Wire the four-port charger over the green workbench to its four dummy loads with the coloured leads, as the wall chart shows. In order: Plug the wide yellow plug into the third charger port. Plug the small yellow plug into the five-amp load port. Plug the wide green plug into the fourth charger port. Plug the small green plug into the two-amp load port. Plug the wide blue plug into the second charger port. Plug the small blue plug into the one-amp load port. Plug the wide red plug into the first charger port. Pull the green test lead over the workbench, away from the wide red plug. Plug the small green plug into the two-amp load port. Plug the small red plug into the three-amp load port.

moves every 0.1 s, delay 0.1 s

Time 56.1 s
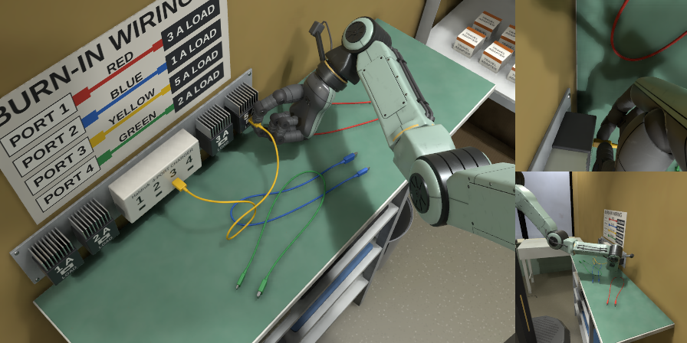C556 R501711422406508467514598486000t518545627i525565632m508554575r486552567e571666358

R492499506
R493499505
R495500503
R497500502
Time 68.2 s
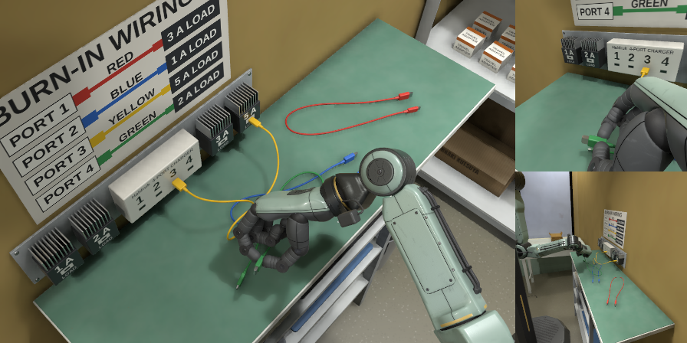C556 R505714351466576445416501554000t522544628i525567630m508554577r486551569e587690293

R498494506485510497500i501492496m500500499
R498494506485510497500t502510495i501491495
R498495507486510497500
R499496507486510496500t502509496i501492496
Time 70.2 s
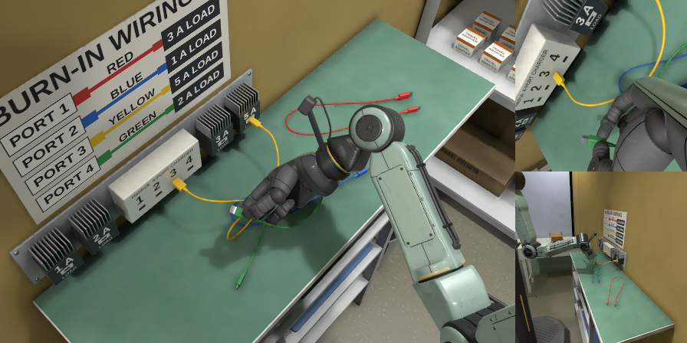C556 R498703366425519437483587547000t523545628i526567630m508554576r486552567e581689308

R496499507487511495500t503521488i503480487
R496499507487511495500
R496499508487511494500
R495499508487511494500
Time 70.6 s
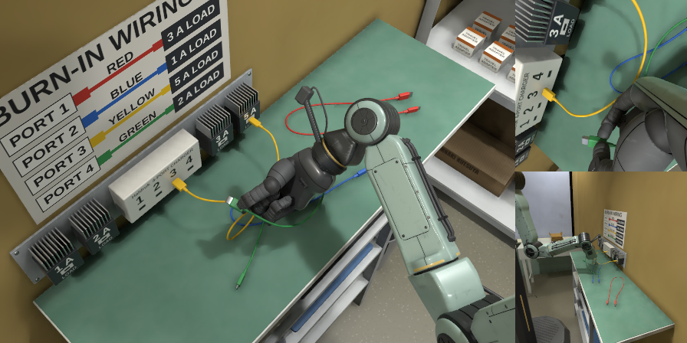C556 R496702370416514447497595530000t522545629i525567631m508554576r486552567e579688311

R495500508488511495500
R495501509488511495500
R494503510488510494500t503520489i503481488
R493504510488510494500t503516491i503484490m500500499
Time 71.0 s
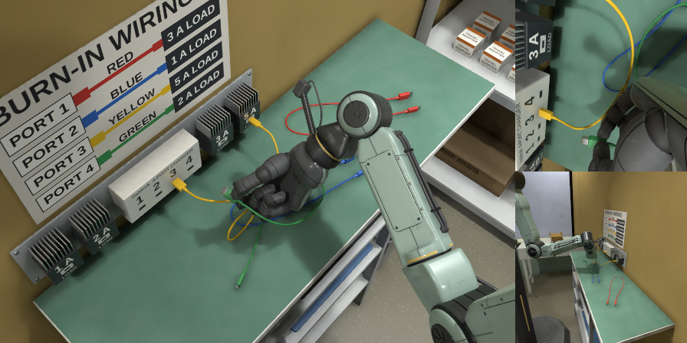C556 R493702374409512459509599510000t522545629i525567631m508554576r486552567e578688314

R492507511490509495500t503519489i503482488
R490508511494506497500t504521488i504480487
R488507512497503498500t503520488
R486505513t503516491i503484490
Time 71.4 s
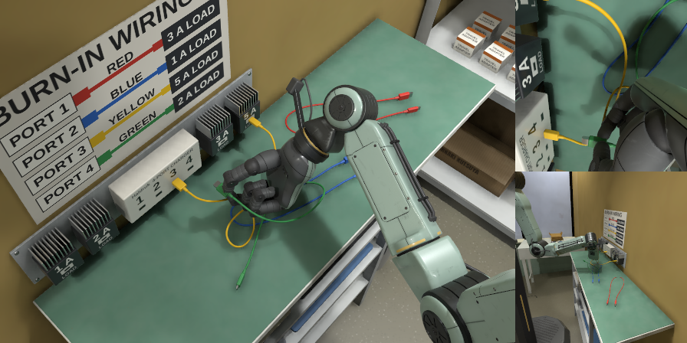C556 R489706380406513468515599496000t522545629i525567631m508554575r486552567e575686319

R486506513t502512494i502488493m500501499r500501499
R486506514
R486507513t503514493i503486492m500500501r500500501
R487507512t503516491i503484490
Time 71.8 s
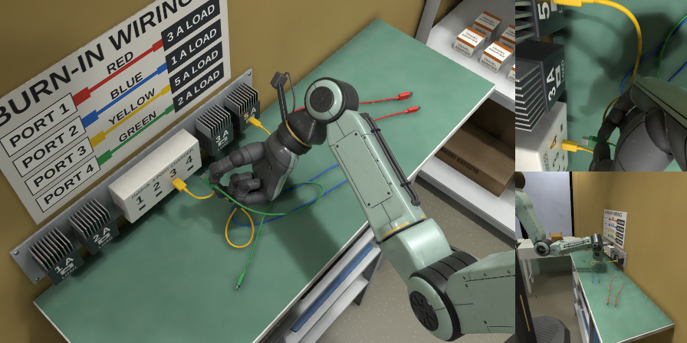C556 R482708386406513468516599495000t521545629i524567631m508555574r486553566e571684325

R491507508t503518490i504482489
R495505505t504520488i504480487
R498503502t503519489i503481488
R499500501t503515492i503485491m500500499r500500499
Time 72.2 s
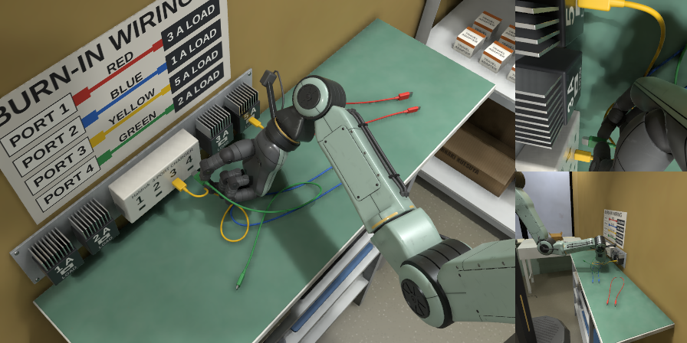C556 R478711389406514468516599496000t521545629i525567631m508554576r486552567e568682329

Rt502511494i502488493
Ri502489494
hold
Rm500500501
R500500502
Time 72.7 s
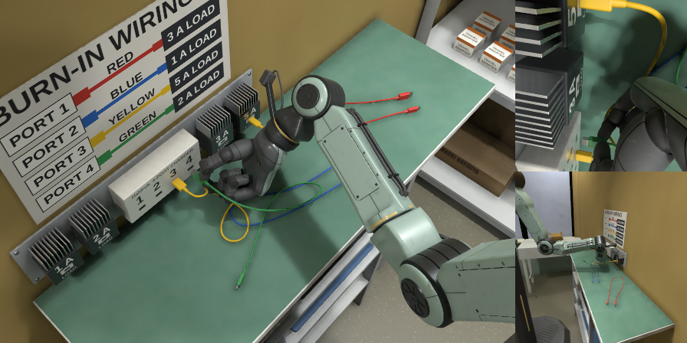C556 R478711389406514468516599496000t521545629i524567631m508554575r487552566e568682329

R500501505
R499501505
R498500503
R498500502
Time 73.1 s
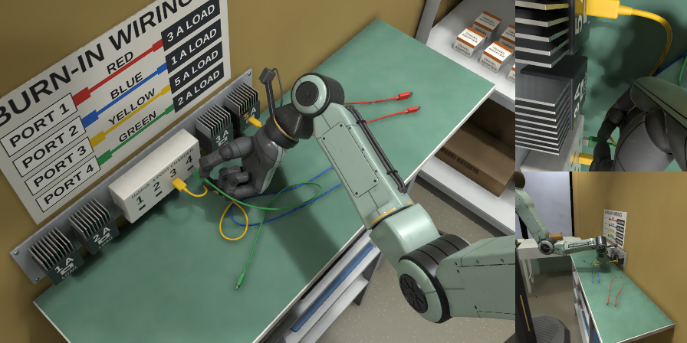C556 R478711391406514468516599496000t521545629i524567631m508554576r487552566e568681330

R498500502
R498500500
R497499499
R497500499r500500501
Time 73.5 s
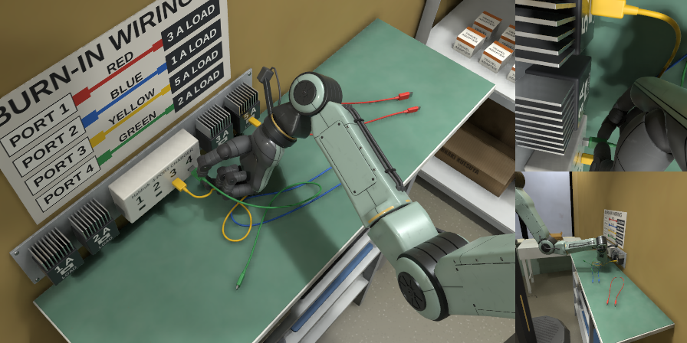C556 R477711391406514468516599496000t521545629i524567631m508554576r487552566e567681331

R497500499t503514493i503486492
R497500500t503516492i503484491
R498500501t504518490i504482489
R498499503t504520489i504481488
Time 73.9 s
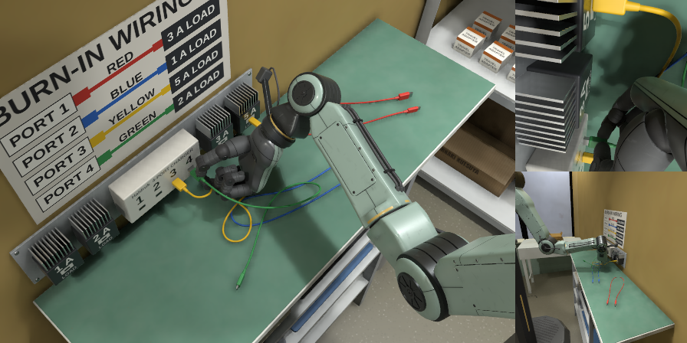C556 R477711391406514469516599496000t521545629i525567631m508554576r486552567e567681331

R497499504t505522487i504479486
R497498504t505522487
R496498503
Ri505478485
